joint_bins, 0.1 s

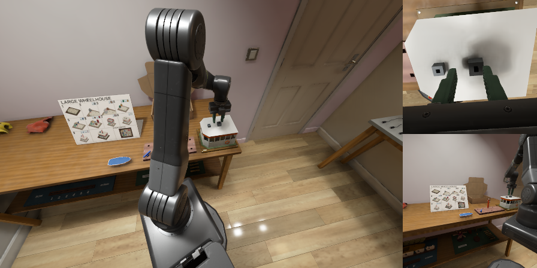R joints 48 37 85 0 58 -28, 348 -415 171, 0 0 -100, -33 -94 0, 37. Torso joints 478. Base. Camera -102 -42 716, 57 -33 -76, -50 -87 0

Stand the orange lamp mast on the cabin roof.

119 122 135 128 127 137 86 128 128 128 128
